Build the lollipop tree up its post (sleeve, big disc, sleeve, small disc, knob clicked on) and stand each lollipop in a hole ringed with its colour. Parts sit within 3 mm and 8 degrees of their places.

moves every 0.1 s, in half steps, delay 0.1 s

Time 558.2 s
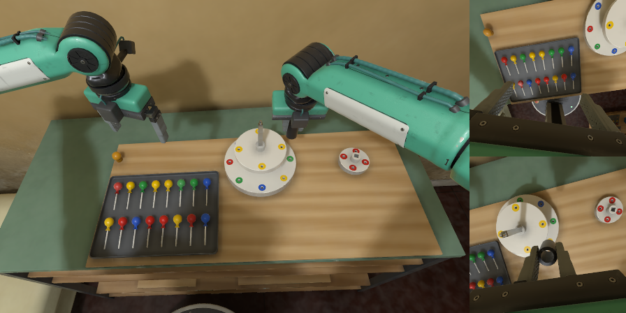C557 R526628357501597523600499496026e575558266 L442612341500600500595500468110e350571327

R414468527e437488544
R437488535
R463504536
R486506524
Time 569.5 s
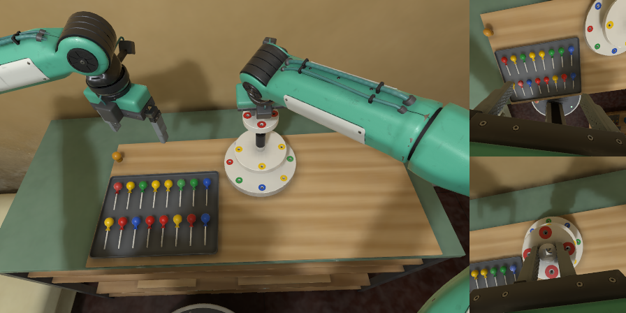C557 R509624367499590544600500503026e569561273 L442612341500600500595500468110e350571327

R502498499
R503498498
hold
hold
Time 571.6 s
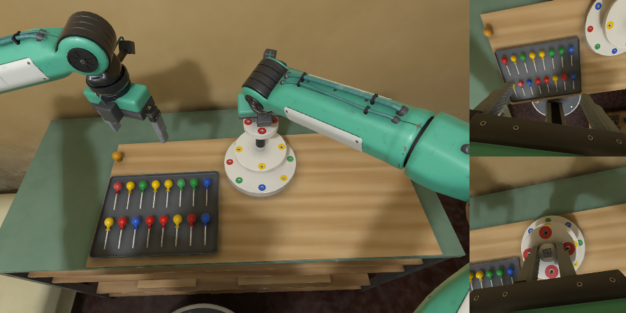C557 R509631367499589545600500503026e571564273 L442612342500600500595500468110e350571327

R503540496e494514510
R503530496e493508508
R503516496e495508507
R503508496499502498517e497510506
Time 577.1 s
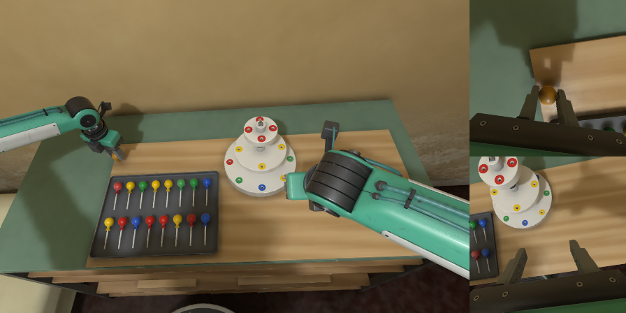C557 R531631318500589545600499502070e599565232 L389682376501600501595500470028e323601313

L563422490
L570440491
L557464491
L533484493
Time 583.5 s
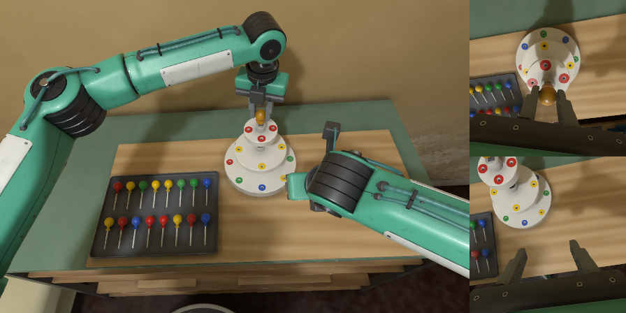C557 R532631318500589545600499502070e599564232 L510629365500600500595500469028e421579334

L496508497
L496506497
L496506497
L496506497
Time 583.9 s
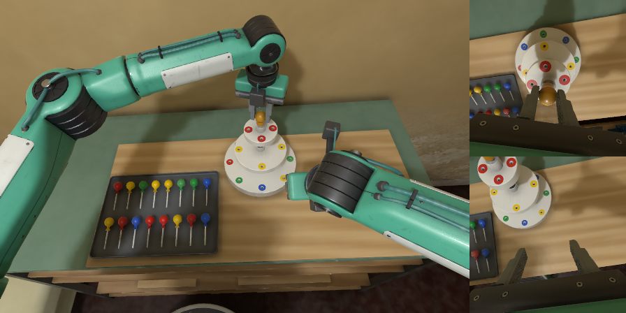C557 R532631318500589545600499502070e599564232 L510630365500600500595500469028e421580334

L496506497
L496506497
hold
hold
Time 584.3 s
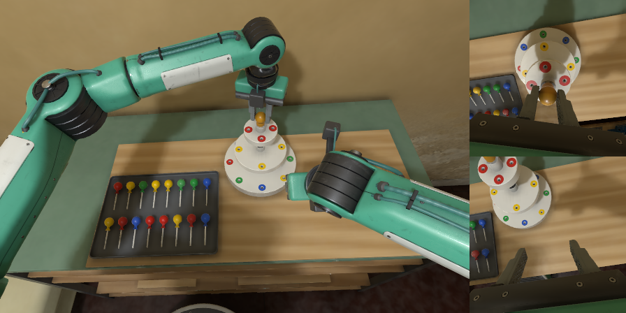C557 R532631317500589545600499502070e599564232 L510631365500600501595500469028e421581334

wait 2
L498506497
hold
L495504496
L494504497
L495504498
L496506500
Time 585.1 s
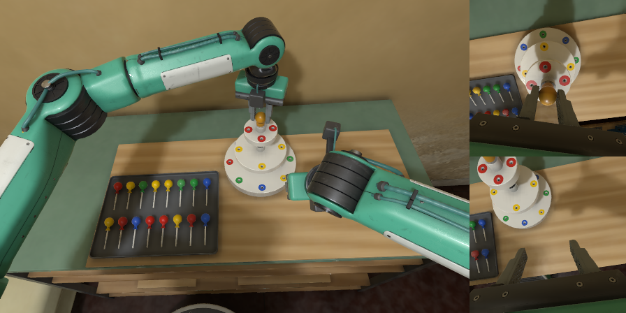C557 R532631318500589545600499502070e599564232 L510631365501600500595500469028e421581334

hold
hold
L497504499
L500506500
hold
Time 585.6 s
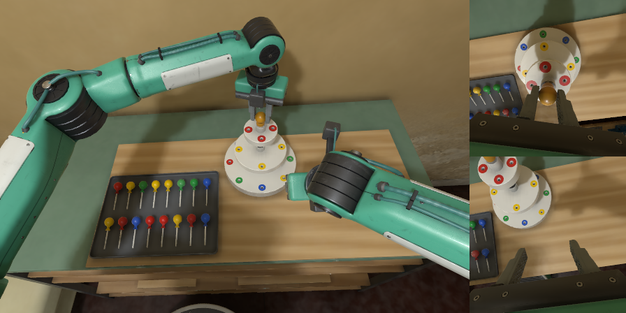C557 R532631317500589545600499502070e599564232 L510631365500600500595500469028e421581334

L498504497
L500506496
L499506494
L497504495
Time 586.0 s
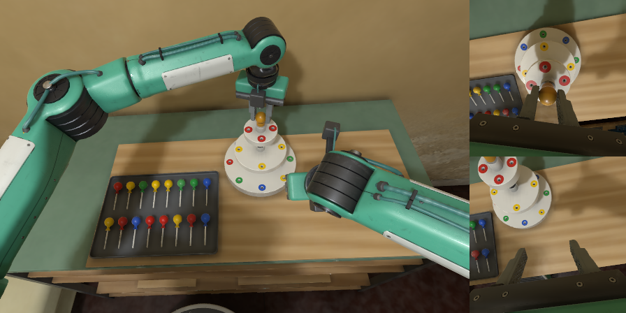C557 R532631318500589545600499502070e599564232 L510631365500600500595500469028e421581334

L496504493
hold
L493506492
L493504492
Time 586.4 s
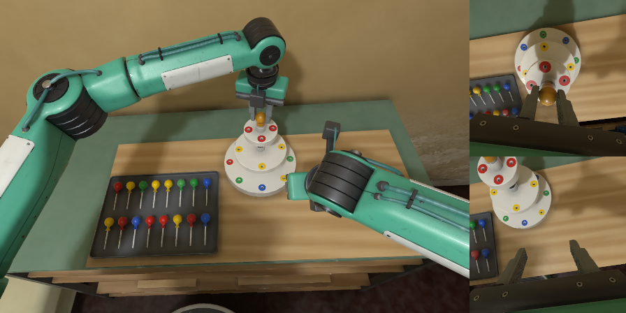C557 R532631318500589545600499502070e599564232 L510631365500600501595500469028e421581334

L492504493
hold
L490506494
L488506495
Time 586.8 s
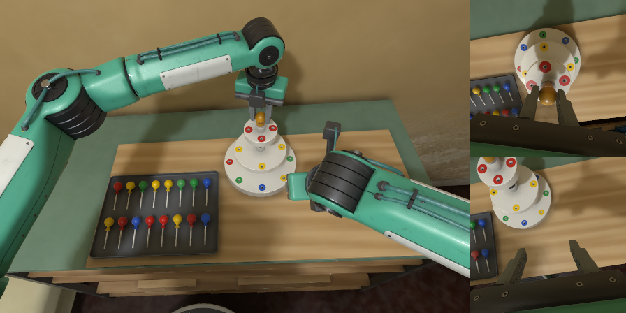C557 R532631318500589545600499502070e599564232 L510631365501600501595499469028e420581334

L489504497
L493506499
L497506502
L497504504
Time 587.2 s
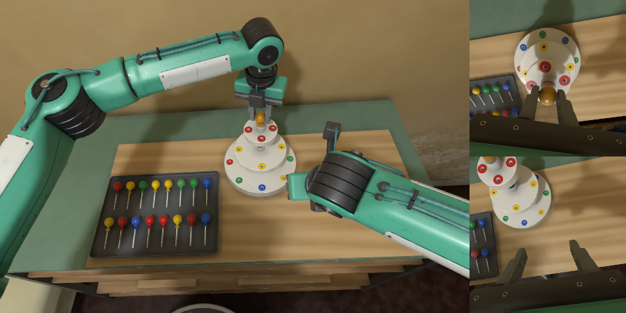C557 R532631317500589545600499502070e599564232 L509631365501600501595499469028e420581334

L499506503
L499506503
L501506502
hold
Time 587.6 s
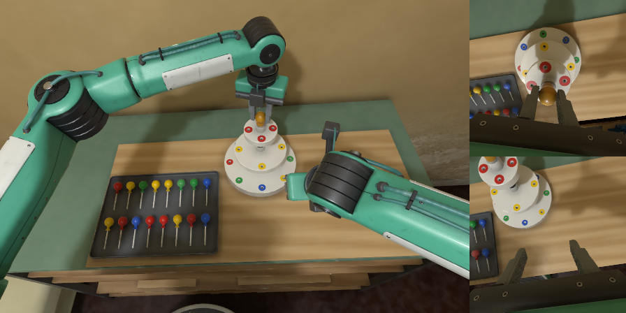C557 R531631317500589545600499503070e599564232 L510631365500600500595500469028e421581334

L498506501
hold
L500506504
hold
L502506503
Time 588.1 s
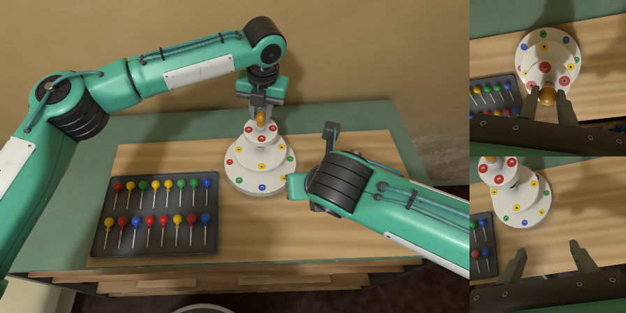C557 R532631317500589545600499502070e599564232 L510631365500600500595500469028e422581334

L503504505
L506506506
L506506506
L497500499500500500500
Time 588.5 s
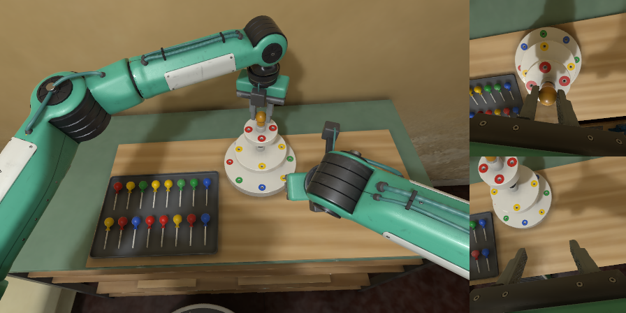C557 R531631317500589545600499502070e599564232 L510631366499600499595501469028e423582333

hold
hold
hold
hold
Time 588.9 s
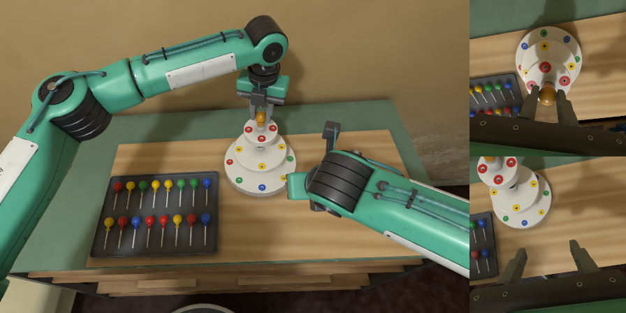C557 R532631318500589545600499502070e599564232 L510631365498600499595501469028e423582333

L500506500
L500514500
L500522500
L500526500
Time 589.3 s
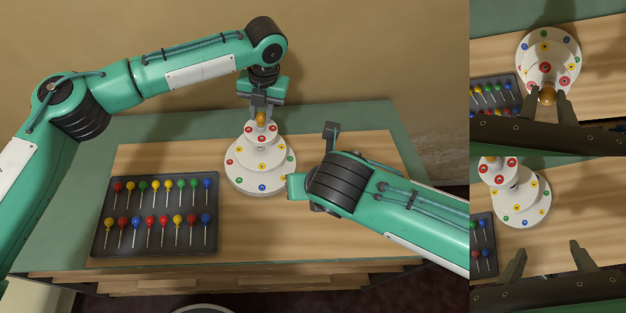C557 R531631317500589545600499502070e599564232 L510631365499600499595501469028e423582333

L501526502
L501526502
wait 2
L501518502
L501510502
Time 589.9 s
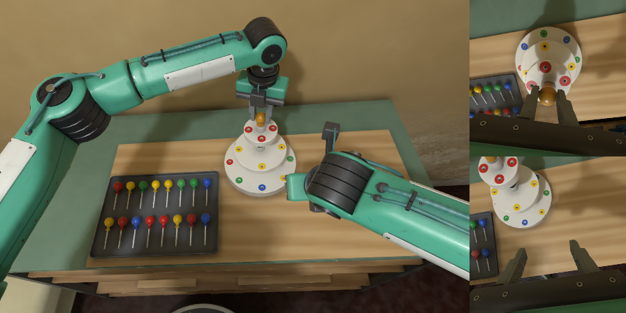C557 R531631317500589545600499502070e599564232 L510632365499600500595501469028e423582334

L501504502
L501496502
L501494502
L500494500
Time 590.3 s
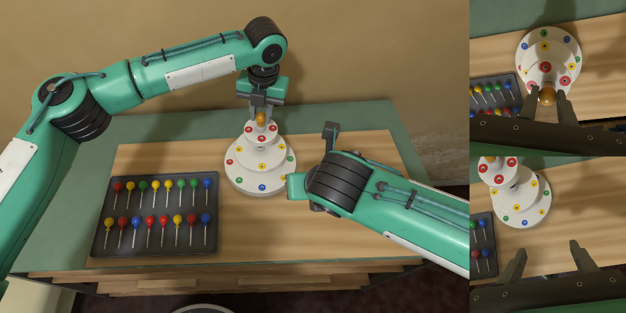C557 R532631318500589545600499502070e599564232 L510631365499600499595501469028e423582333

hold
hold
hold
hold
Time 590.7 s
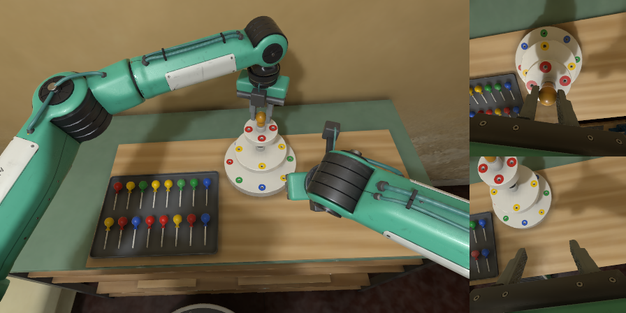C557 R532631318500589545600499502070e599564232 L510631365499600499595501469028e423582334

L497498499500500500500
hold
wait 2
R518500508 L499498498500500500516
R540500519 L499492498500500500521
